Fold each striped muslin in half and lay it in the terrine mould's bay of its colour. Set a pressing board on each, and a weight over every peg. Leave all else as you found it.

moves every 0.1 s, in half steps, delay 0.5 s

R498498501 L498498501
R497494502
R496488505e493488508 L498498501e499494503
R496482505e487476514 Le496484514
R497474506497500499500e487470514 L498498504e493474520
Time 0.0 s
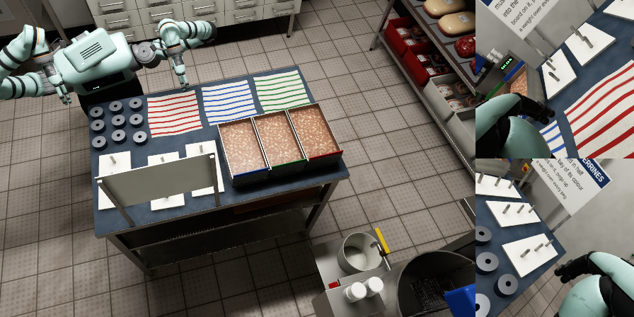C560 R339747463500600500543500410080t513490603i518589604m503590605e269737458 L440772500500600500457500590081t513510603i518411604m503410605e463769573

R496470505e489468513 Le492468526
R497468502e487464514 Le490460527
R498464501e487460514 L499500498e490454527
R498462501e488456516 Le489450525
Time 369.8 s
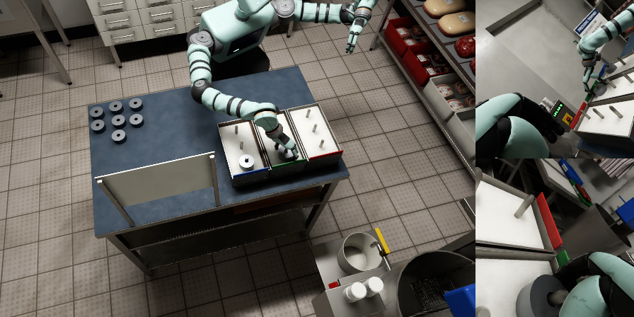C560 R545782420501600500582500442062t513502605i517577606m504577605e465755472 L608740512487590458529544585024t512479605i518443605m504443605e628764598

R465474504498514501500t499500500m501498500
R453482502500520500500t500499500m500499500
R439488503502526499500
R432492502500530500500i500501500
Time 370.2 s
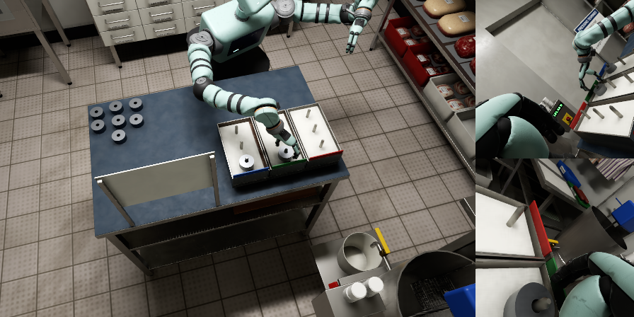C560 R544774419501600500581499442063t513502605i517577606m503579605e467751473 L608740512487590458529544585024t512479605i518443605m504443605e628764598

R430496503501530502500
R430496503501530502500
R430496503500530500500
R430496503500530500500m500501500
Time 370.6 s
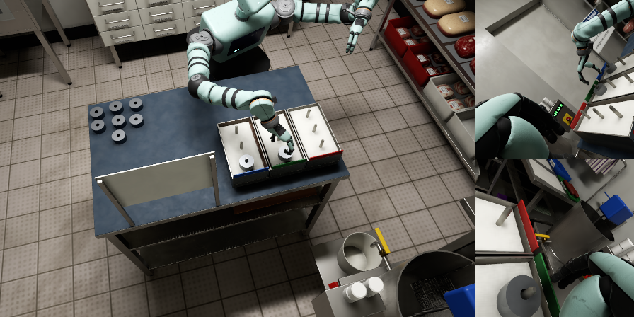C560 R536769420501600499573499432063t513502605i517577606m503577605e457748473 L608740512487590458529544585024t512479605i518443605m504443605e628764598

R430496503501530502500
R432494502501530502500t500499500i500501500
R432494502501530502500
R431496505501530502500e467490515
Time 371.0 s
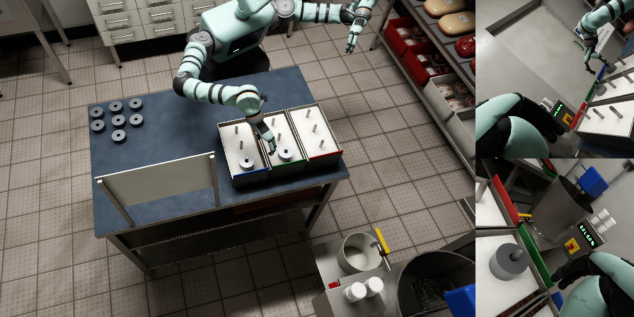C560 R523769420500600499558499418063t513501605i518577606m503577605e447747474 L608739512487590458529544585024t512479605i518443605m504443605e628764598

R431496505500530500500e464488518
R432496502500530500500e470494515
R431498505501530502500
R432500507501530502500
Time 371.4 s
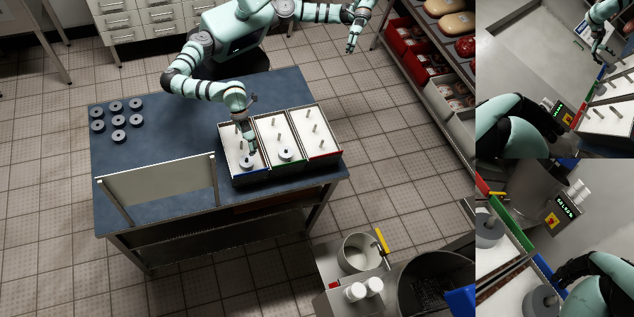C560 R507768420500600499537499407064t513501605i518578606m503578605e435746477 L608739512487590458529544585024t512479605i518443605m504443605e628764598

R431502508501530502500
R429506509501530502500t500499500i500501500m500501500
R430508510500530500500
R430508510500530500500
